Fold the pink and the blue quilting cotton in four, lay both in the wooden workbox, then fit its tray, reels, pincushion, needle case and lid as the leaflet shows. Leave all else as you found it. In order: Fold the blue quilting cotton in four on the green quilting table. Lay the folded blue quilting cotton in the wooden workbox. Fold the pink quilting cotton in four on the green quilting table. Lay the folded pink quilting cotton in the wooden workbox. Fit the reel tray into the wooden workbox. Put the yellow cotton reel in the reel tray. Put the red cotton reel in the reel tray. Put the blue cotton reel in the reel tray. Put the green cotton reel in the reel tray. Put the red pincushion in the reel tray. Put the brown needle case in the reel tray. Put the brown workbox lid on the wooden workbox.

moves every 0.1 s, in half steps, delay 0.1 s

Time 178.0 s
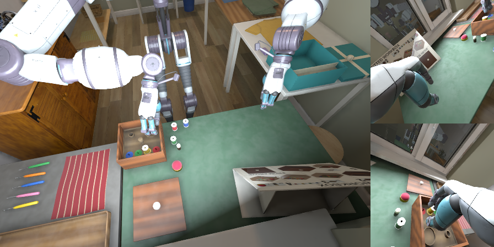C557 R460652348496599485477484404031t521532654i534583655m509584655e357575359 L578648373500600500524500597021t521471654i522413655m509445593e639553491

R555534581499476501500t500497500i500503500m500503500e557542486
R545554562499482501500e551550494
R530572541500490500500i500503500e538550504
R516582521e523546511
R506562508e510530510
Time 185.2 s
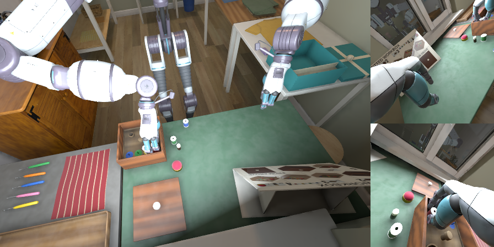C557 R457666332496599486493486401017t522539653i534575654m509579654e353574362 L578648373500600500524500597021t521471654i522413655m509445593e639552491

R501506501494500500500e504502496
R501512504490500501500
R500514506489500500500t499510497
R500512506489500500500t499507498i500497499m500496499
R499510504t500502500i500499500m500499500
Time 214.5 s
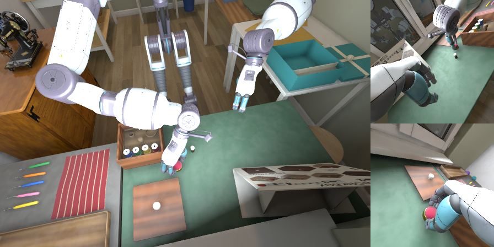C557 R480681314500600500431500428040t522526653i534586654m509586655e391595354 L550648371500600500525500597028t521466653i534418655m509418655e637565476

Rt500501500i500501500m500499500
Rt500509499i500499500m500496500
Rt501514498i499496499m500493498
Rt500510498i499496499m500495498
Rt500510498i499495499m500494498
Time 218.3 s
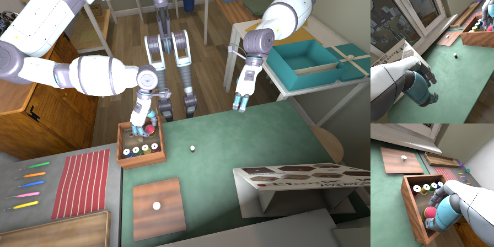C557 R447667354507599508438511423037t522527653i534584654m509586654e351580365 L550648371500600500525500597028t521466653i534418655m509418655e637565476

R497504497
R497504497
R500504500496500501500
R503504503493500504500
hold
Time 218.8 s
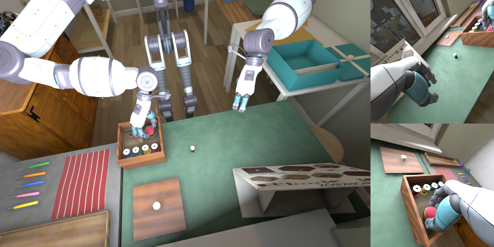C557 R447668353506600507438510422037t522527653i534584654m509586654e350580366 L550648371500600500525500597028t521466653i534418655m509418655e637565476

R501502501
hold
L500500500
hold
hold
R500502500t500512498i499495499m500494498
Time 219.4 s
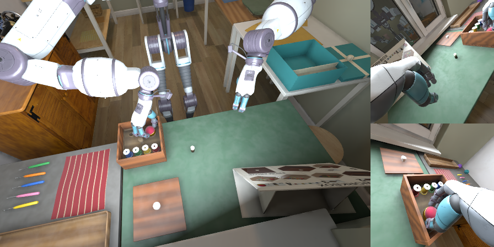C557 R447669353505600505438507422037t522527653i534584654m509586654e352581365 L550648371500600500525500597028t521466653i534418655m509418655e637565476

R501504501t500504499i500498499m500498499
Rt500499500i500501500m500501500
R501500501
Rt500499500i500501500m500501500
Ri500501500m500501500
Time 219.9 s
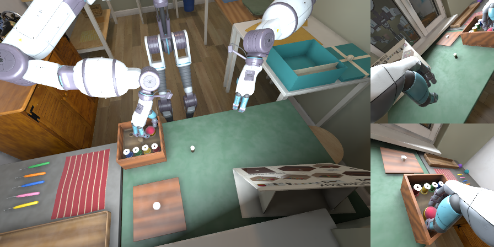C557 R447669354505600505438507422040t522525653i534585654m509587655e352582365 L550648371500600500525500597028t521466653i534418655m509418655e637565476

Rt500497500i500503500m500503500
Ri500505500m500504500
Rt500499500
Ri500503500m500503500
Rm500503500
R500496500 L507500501
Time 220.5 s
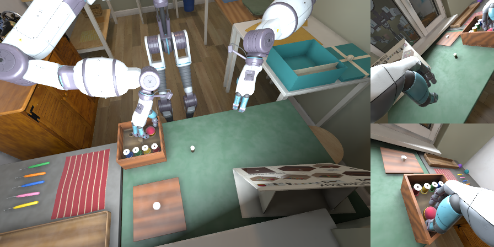C557 R447669354505600505438507422046t522524653i534590654m509590654e352582365 L550648372500600500525500597028t521466653i534418655m509418655e637565476

R500478500e500486494 L540500508
R500456500e497476492 L576500517
R507432499m500499500e499470487 L596500523
R513424496500498500500t500501500e503470486 L591500523
R523442489499488501500e511474483 L557498514
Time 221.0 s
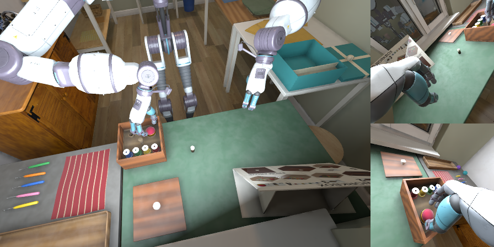C557 R448661353505600505437507422048t522524653i534591654m509593654e351577364 L563648374500600500525500597028t521466653i534418655m509418655e639555484

R531472483496478501500t500501500i500499500m500499500e517480483 L521500504
R534490483494470500500t500503500 L501502499
R530494484494466500500t500506499i500498500m500497499
R525496489493464499500t500501500i500501500m501500500
R527496487492464497500t500503500i500499500m500498500
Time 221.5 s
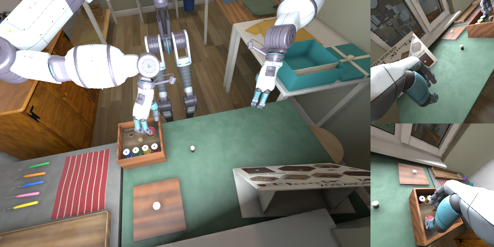C557 R455652350503600502455504411043t522527653i534590654m509591654e354572360 L571648376500600500525500597028t521466653i534418655m509418655e639550488

R528498486494464497500t500498500m500500501e493478499
R530500484494462497500t500501500i500499500e494478497
R533498482492462497500t500505499i500498500m500498499e494480497
R534502483493464499500t500501500m500498500e496486499 L500502500
R537498480493464496500t500501500i500499500m500498500e497484500
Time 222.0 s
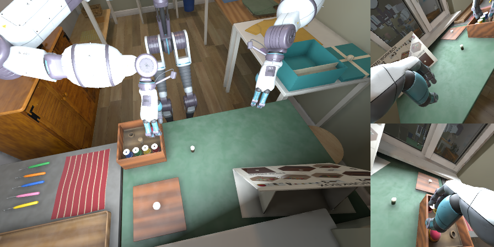C557 R462652346504600498484499401041t522528653i534589654m509590655e353567359 L571648376500600500524500597028t521466653i534418655m509418655e639550488

R537500483493464496500t499498501m500500501e496484499
R534502483494464497500t500499500
R535498482493462499500t500504499i500498500m500498499
R535500482493462499500t500501500m500498499
R535500482493464496500t500502500i499500500e499484499
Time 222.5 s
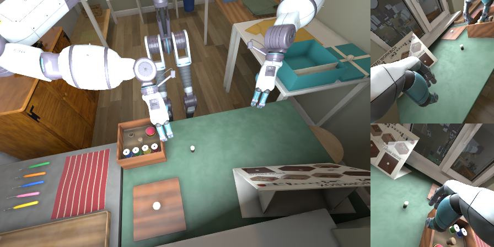C557 R473651341507600493520492402037t522530653i534587654m509588655e353563358 L571648376500600500524500597028t521466653i534418655m509418655e639550488

R534502480493464496500t500498501i500500501m500500501e500482497
R535500482493464496500t500501500i500500501e500482497
R533504482494464497500t500505499i500497499m500498499
R531504483494462497500t500501500i500497500m500497500
R527508484494462497500t500502500i500497500m500498500
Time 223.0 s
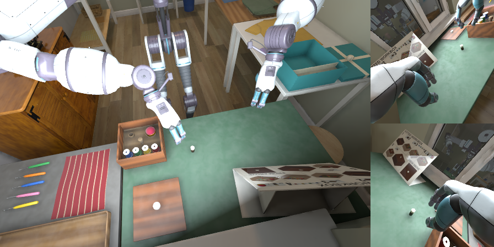C557 R482652336511599490551486415034t522532653i533586655m509586654e354559357 L571648376500600500524500597028t521466653i534418655m509418655e639549488

R525508486494464497500t500498501i500500501m500500501e504484493
R524512487494464497500t500499500i500499500m500499500e508484492
R524518487494464497500t500499500e511488492
R527528484494472497500e520502489
R528544483497480497500t500501500
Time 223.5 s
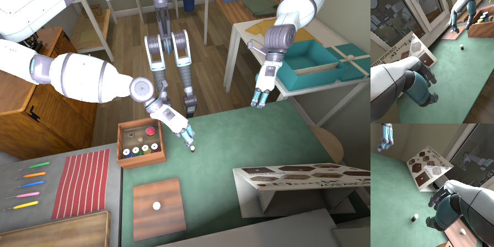C557 R489655332515598488576481438031t522532653i533583655m509584655e357555354 L571648376500600500524500597028t521466653i534418655m509418655e639550488

R524566487
R516572490
R506554497500500500500
hold
hold
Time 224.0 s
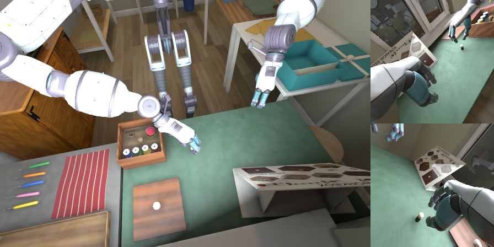C557 R495669329517598489581480445030t522533653i533583655m509584655e363565353 L571648376500600500524500597028t521466653i534418655m509418655e639550488

hold
hold
hold
R507512510
R513524521e511522500
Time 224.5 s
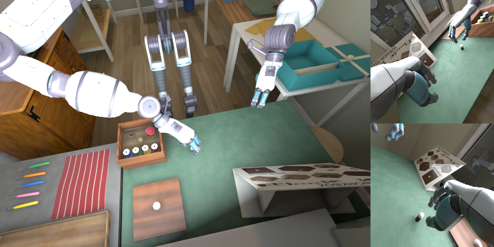C557 R495669329517598488581479445030t522533653i533583655m509584655e363565353 L571648376500600500524500597028t521466653i534418655m509418655e639550488

R513532524e513528501
R510530518
R506534511
R501532504
R500520500
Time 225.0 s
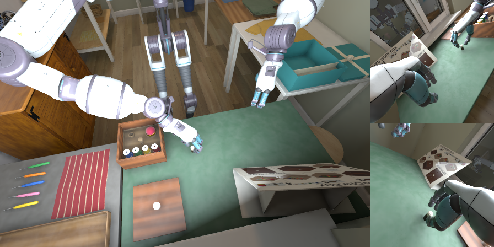C557 R497677334517598489581480445030t522533653i533583655m509584655e365572354 L571648376500600500524500597028t521466653i534418655m509418655e639550488

hold
hold
Rt500501500i500497500m500498500
Rt500504500i500494500m500495500
Ri500494500
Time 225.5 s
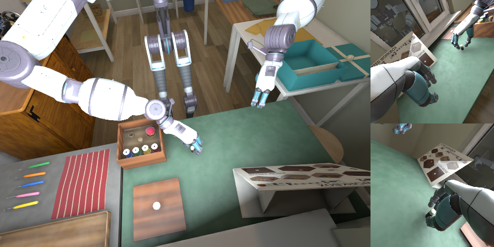C557 R497679334517598488581479445028t522534653i533582655m509583655e366574354 L571648376500600500524500597028t521466653i534418655m509418655e639550488

Rt500504500i500494500m500495500
Rt500503500i500494500m500495500
Rt500503500i500494500m500495500
Rt499504500i500494500m500495500
Rt499504500i500494500m500495500
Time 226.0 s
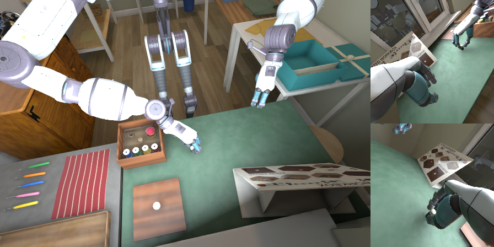C557 R497679334517598488581479445014t522539653i533572655m509574655e366574354 L571648376500600500524500597028t521466653i534418655m509418655e639550488

Rt500504500i500493499m500495500
Rt500503499i500497499m500498499
Rt501510497i499496498m500496497
Rt502518494i498494497m500493496
Rt502518494i498493497m499492496
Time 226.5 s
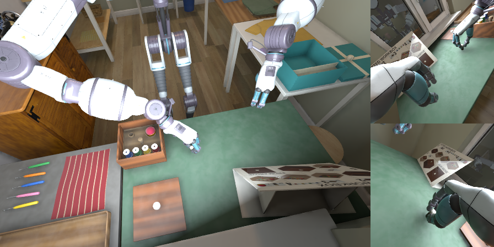C557 R497679334517598488581479445008t522541653i534567655m509572654e366574354 L571648376500600500524500597028t521466653i534418655m509418655e639550488

Rt501515496
Rt501512497i499494498m500493498
hold
Rm500493497
R500492500
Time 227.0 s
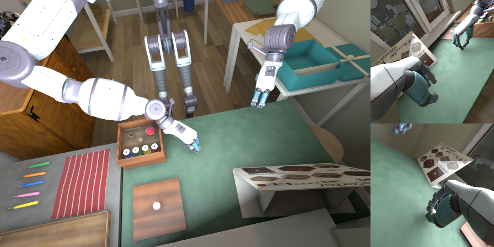C557 R497679334517598488581479445006t522543653i534567654m509572655e366574354 L571648376500600500524500597028t521466653i534418655m509418655e639550488

R500456500e494464492
R499414499e489432486
R494392500t500513496e482416487
R484396504t501514496i498494498m500492497e475414494
R462410510504500504500t501516494i498493497m500491496e465408504
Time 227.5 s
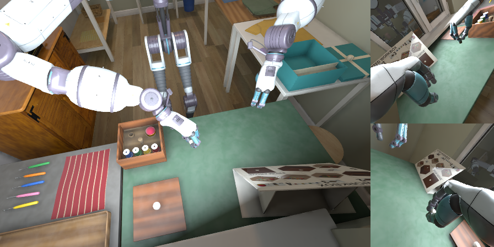C557 R496662334518598488581479445006t522543653i534567654m509572654e363563353 L571648376500600500524500597028t521466653i534418655m509418655e639550488

R438424514506500508500t501517494e455404514
R414452518508500511500e445412524
R402478521511500514500
R397494521511500517500e436448541
R395496520510500516500e425474555
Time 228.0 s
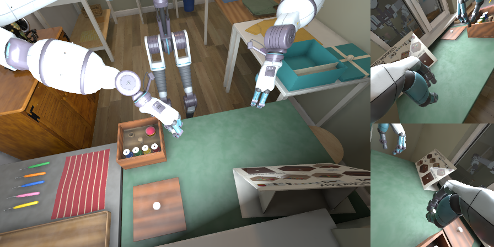C557 R477648338509599494582489444005t522543653i534567654m509572655e350542357 L571648376500600500525500597028t521466653i534418655m509418655e639550488

R395502523511500514500e417496566
R394504524511500514500e418510574
R395500523510498516500e417514581
R395502523510498516500e424512582
R397506521510500516500e435512579
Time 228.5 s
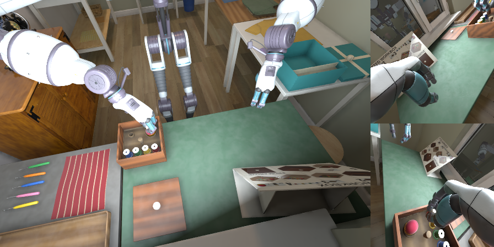C557 R449648345497600502583503444005t522543653i534567654m509572655e329541376 L571648376500600500525500597028t521466653i534418655m509418655e639550488

R400512521511500514500
R412530520510500513500
R434542513507500510500e473512538
R458556508e489528520
R477558503e499528504
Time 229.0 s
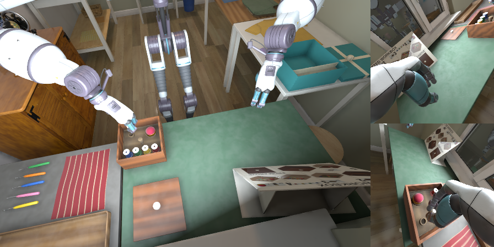C557 R426655350487599509582516445005t522543653i534567654m509572654e315544393 L571648376500600500524500597028t521466653i534418655m509418655e639550489

R492540500
hold
hold
hold
Rt500516495i498493498m499490495
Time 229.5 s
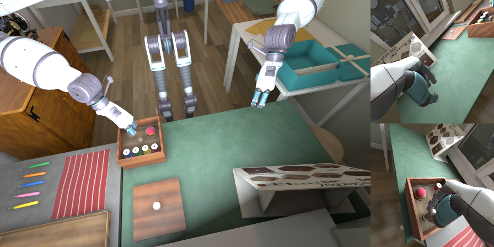C557 R425661350487599509582516445005t522543653i534567654m509572655e315548393 L571648376500600500524500597028t521466653i534418655m509418655e639550488

hold
R499506499
R497514500501500501500
R497520500
R497518500
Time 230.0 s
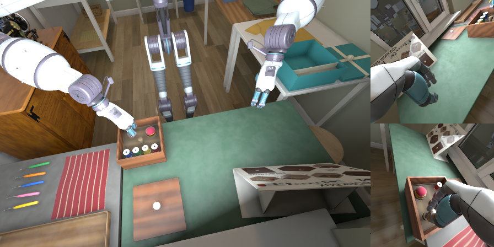C557 R424663350486599510582517445005t522543653i534566655m509571654e316548393 L571648376500600500524500597028t521466653i534418655m509418655e639550488

R500514500
R504508499
hold
R503502497497500497500
R499504499493500493500
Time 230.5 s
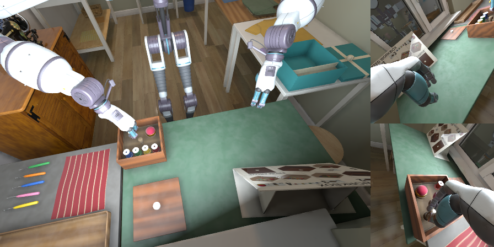C557 R425666350486599510582517445005t522543653i534566655m509571654e317549391 L571648376500600500524500597028t521466653i534418655m509418655e639550488

R493506504489502483500
R492504506489502483500
R493502504493500490500
hold
hold
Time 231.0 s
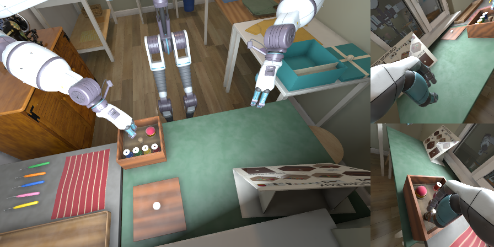C557 R424667350496600503583505444005t522543653i534566655m509571654e313551398 L571648376500600500525500597028t521466653i534418655m509418655e639550488

R497508503496500493500
R492512506492500486500t499513496i499495498m500493497
R490510507493500487500t500504499i500498499m500498499
Rt500499500i500501500m500501500
hold
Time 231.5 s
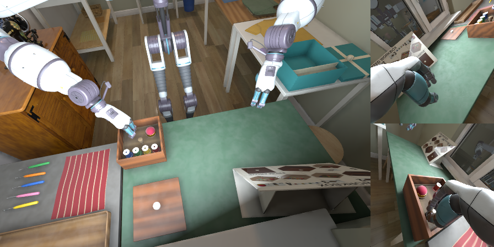C557 R423668351503600498583496444007t522542653i534567655m509572654e311553402 L571648376500600500525500597028t521466653i534418655m509418655e639550488

Rt500499500i499501500
Ri500501500m500501500
Rt500498500i500503500m500503500
Rt500497500i500504500m500504500
hold
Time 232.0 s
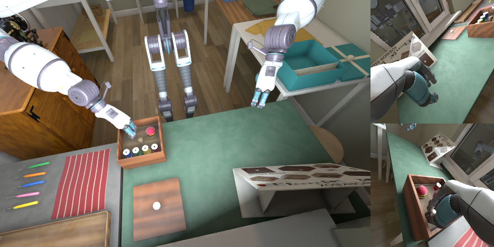C557 R423668350503600498583496444011t522540653i534569655m509574655e310553403 L571648376500600500524500597028t521466653i534418655m509418655e639550488

Rt500499500i500504500m500501500
Rt500501500i500505500
hold
hold
hold
R500478500
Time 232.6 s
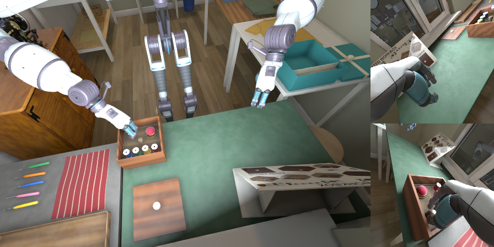C557 R423668351503600498583496444017t522539653i534576655m509577654e310553403 L571648376500600500524500597028t521466653i534418655m509418655e639550488

R500456500
R503434497
R507428487t500498500i500502500m500502500
R521442456500508500500e510482479
R534468424501516501500e530492442
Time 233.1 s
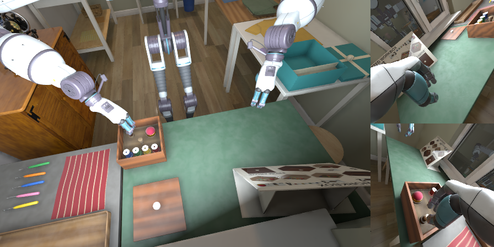C557 R423656349503600498583496444018t522539653i534577655m509577654e308548406 L571648376500600500525500597028t521466653i534418655m509418655e639550488

R544488405501518501500t500498500i500503500m500502500e544502422
R545496401501518501500i500502500e548508421
R544500402501518501500t500497500i500503500m500503500e552510422
R544496402499520501500t500499500i500501500m500502500e554510426
R545496404497520500500t500496500i500504500m500504500e555510431
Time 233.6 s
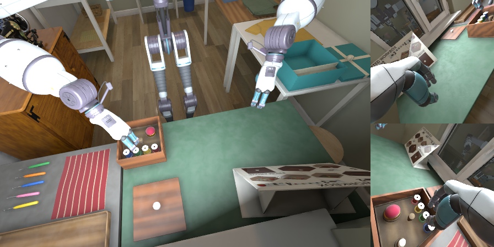C557 R434652326502600500573498432025t521535653i534581655m509580654e319549388 L571648376500600500524500597028t521466653i534418655m509418655e639550488

R545500404499518501500t500499500i500501500m500501500e558512434
R544500402499518501500t500495500i500504500m500504500e561510436
R545498401499518501500t500499500i500501500m500501500
R542504404499518501500t500495500i500504500m500504500
R544500402500518500500t500499500i500501500m500501500e568512443
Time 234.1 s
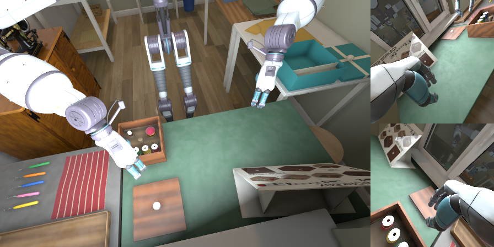C557 R444652303501600500562499421032t521532653i534584655m509584654e335550370 L571648376500600500524500597028t521466653i534418655m509418655e639550488

R542506404500520500500t500496500i500504500m500504500e572510445
R542514407499520501500t500499500i500501500m500501500e575516448
R537536418499518501500t500496500i500504500m500504500e571528458
R528556435499512501500t500496500i500503500m500503500e564538467
R516572459497506500500i500503500e548546480
